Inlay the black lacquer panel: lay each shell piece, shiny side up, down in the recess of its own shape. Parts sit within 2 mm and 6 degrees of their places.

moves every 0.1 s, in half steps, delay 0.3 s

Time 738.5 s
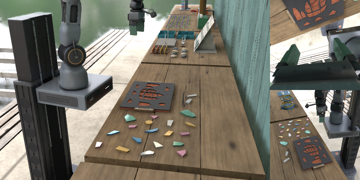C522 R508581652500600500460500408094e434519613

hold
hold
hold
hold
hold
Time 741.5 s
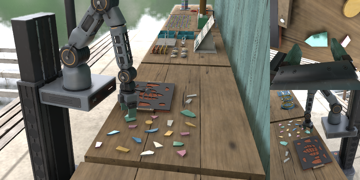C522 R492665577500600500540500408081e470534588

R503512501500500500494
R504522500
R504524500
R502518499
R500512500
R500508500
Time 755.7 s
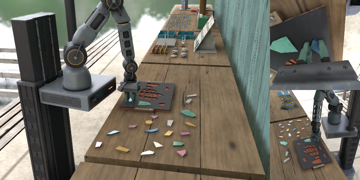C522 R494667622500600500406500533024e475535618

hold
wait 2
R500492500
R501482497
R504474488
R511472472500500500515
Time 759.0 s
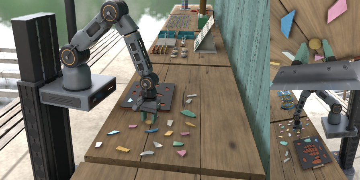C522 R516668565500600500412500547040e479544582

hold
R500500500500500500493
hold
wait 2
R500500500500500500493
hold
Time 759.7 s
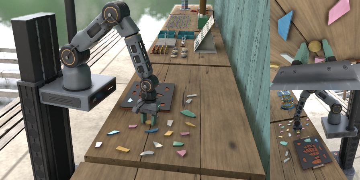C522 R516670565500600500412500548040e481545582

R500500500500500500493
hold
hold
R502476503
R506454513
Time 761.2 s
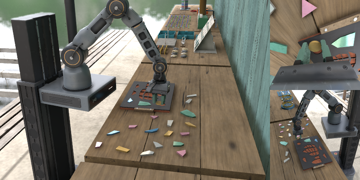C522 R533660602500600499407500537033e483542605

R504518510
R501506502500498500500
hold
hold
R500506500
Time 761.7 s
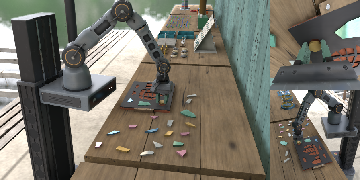C522 R536664609500600500407500536033e486545609

R501510502
R501512502
R500510500
R499508498
R500506500
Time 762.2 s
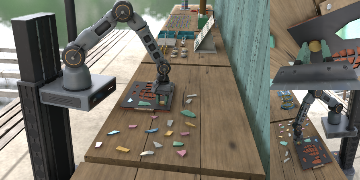C522 R536666609500600500407500535033e487546609

hold
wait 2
R500500500500500500510
R500500500500500500508
hold
hold
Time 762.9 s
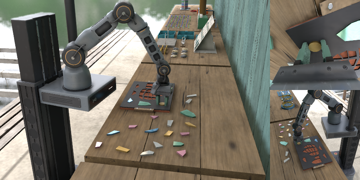C522 R536667609500600500407500535033e488547609

hold
hold
hold
hold
R499492498
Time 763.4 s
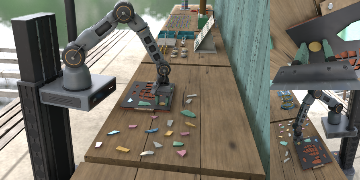C522 R536667609500600500407500535041e488547609

R498482497
R498474485500496500500
R495472465500490500500
R491480428500478500500
R486490396502468499500
R483498377501462502500
R480500369500458500500
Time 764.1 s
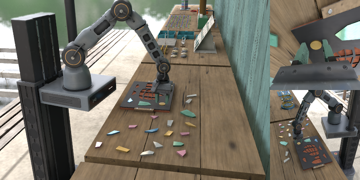C522 R535662604500600500405500531041e485543605

R480500364500456500500
R482500363500458500500
R482500363498458501500
R482502363498456501500
R482502363500456500500
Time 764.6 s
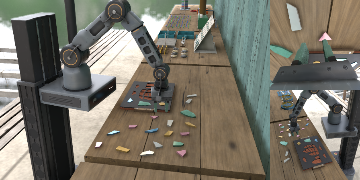C522 R530661571500600501400500495041e482544586

R482500363500458500500
R481500371499460498500
R483502381497462499500
R487504398498468501500
R490508419498474501500
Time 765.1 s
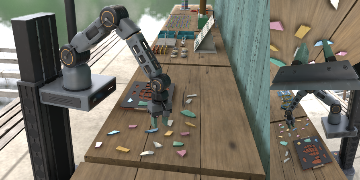C522 R525661536500600501409500458041e478551569

R495514447500484500500
R497520472500492500500
R498516489500496500500
R500506496
hold
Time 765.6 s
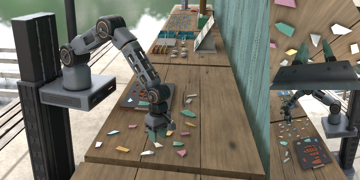C522 R522663515500600501421500439041e476559559

hold
R501510502500500500494
R501520502
R501524502
R500518500
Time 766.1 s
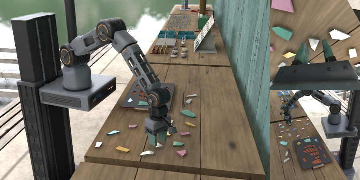C522 R522665514500600501422500438041e476560559

R500512500
R500508500
hold
hold
R500500500500500500493
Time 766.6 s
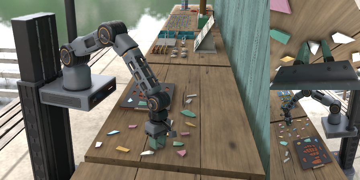C522 R522669514500600501422500438035e478563558

hold
hold
R500500500500500500493
hold
hold
R500500500500500500493
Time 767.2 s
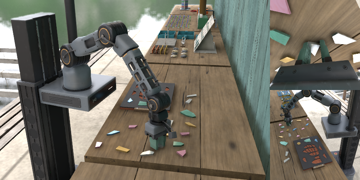C522 R522670514500600501422500438028e478563558

R500500500500500500504
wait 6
R500476500
R499456506
R502448538
R508458577
R512474608
R513490624
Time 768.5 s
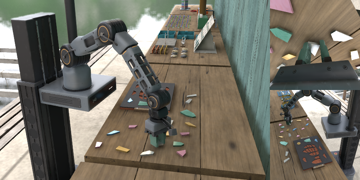C522 R522665514500600500422500438027e477560559

R514498630500498500500
R514500630
R512500631
R512500631
R513500633
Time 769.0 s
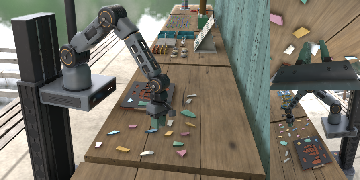C522 R525660541500600500422500437027e478547573

R515500632
R514500630
R514500630500498500500
R514500630
R515500632
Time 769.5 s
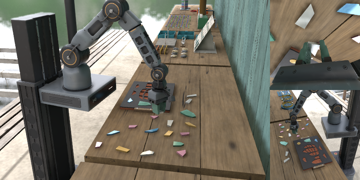C522 R529660575500600500422500437027e481542591

R515500632
R516500629
R514500623
R512502612
R511506594
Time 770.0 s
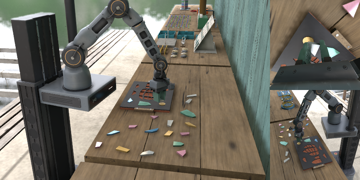C522 R533659613500600499423500436027e483542612

R509512576502498499500
R506520548
R505524523
R502516508
hold
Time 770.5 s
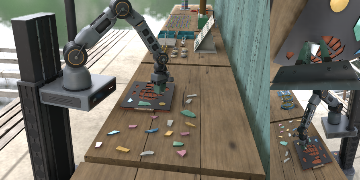C522 R535661638500600500423500436027e484546624

hold
hold
R500506500
R499510503
R499510503
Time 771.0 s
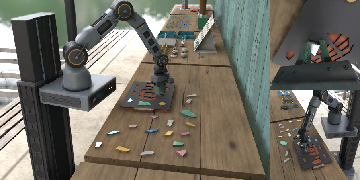C522 R536664640500600500423500436027e486547625

R500508500
R499508498
R500506500
hold
R500500500
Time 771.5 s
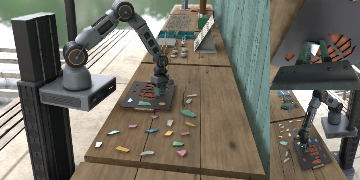C522 R536666640500600500423500436027e486549626

hold
hold
R500500500500500500510
R500500500500500500507
hold
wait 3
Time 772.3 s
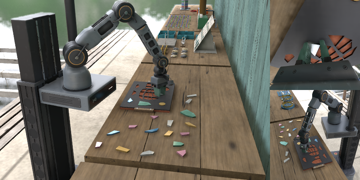C522 R536667640500600500423500436028e487549626

hold
hold
hold
hold
hold
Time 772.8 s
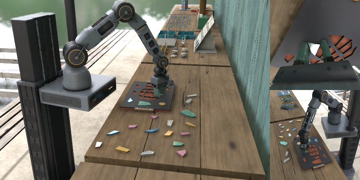C522 R536667640500600500423500436034e487549626

R500492500
R501484497
R498476485500496500500
R493472466500488500507
R487480433500476500500
R481490404500466500500
R477498383501458502500
R476498374500454500500
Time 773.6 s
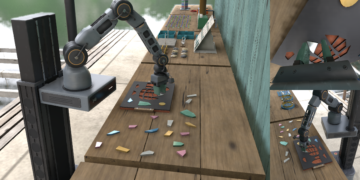C522 R535662635501600500427501431034e484544621

R476498369500452500500
R475500372498452501500
R478500377498456501500
R479502389498460501500
R481504404500466500500
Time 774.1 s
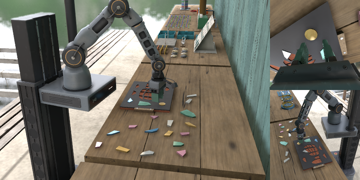C522 R529661607500600501455501411041e482541607

R486508424500472500500
R493516450499480498500
R496520474497490499500
R498516489498496501500
hold
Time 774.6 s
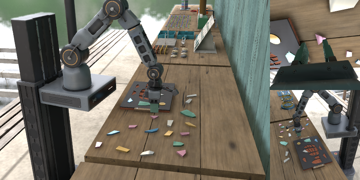C522 R524662580500600501487501401041e480541593

hold
hold
R499510503500500500493
R498520501
R500522500
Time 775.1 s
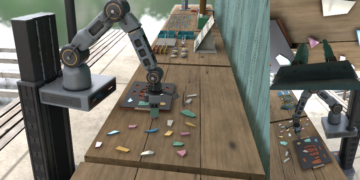C522 R523665577500600500492500400041e482543590

R502518499
R500512500
R500508500
hold
hold
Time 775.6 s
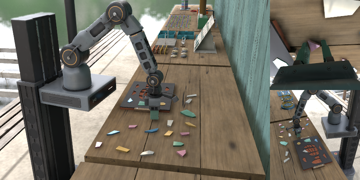C522 R523669577500600500492500400034e484546590

R500500500500500500493
hold
hold
R500498500500500500493
hold
R500500500500500500493
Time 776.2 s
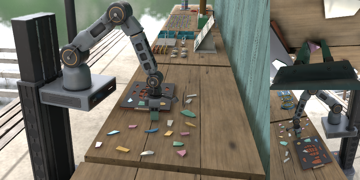C522 R523670577500600500492500400028e484546589

R500500500500500500504
R500500500
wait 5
R500480500
R500460504500502500500
R503450531500508500500
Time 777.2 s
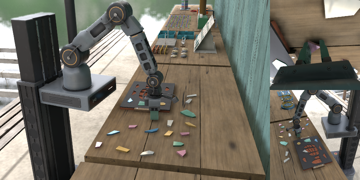C522 R523670577500600500492500400027e484546590

R504456563500514500500
R506472595500518500500
R506488613500522500500
R508498620500526500500
R508500620500526500500
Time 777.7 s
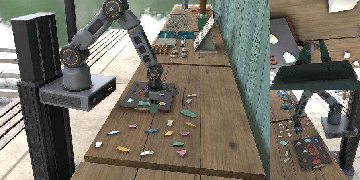C522 R524661583500600500487500401027e480540595

R507502611502524499500
R505504600502520499500
R505508584503518501500
R505512565501514502500
R504518540500508500500
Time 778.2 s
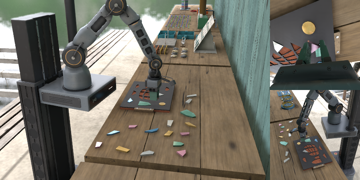C522 R526659613500600499466499406027e480539611

R501522521500504500500
R500516507
hold
hold
hold
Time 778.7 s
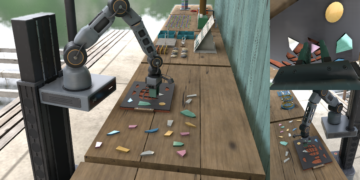C522 R527664628500600500456500410027e483542619

R500504500
R500510500
R500512500
R500510500
R500508500
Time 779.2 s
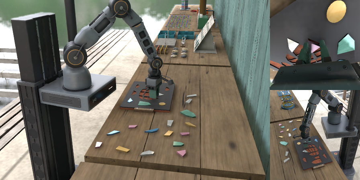C522 R527665628500600500456500410027e483543619

R500506500
hold
hold
hold
R500500500500500500510
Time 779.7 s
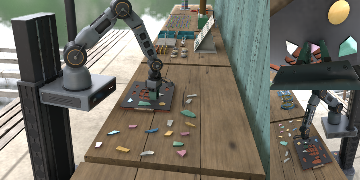C522 R527667628500600500456500410027e484544620

R500500500500500500507
hold
hold
hold
hold
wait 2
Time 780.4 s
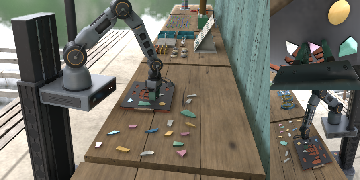C522 R527667628500600500456500410034e484544620

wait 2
R500492500
R501484497
R499476487500498500500
R496474470500496500504
R492480437500492500500
R488490409500488500500
R489496387500486500500
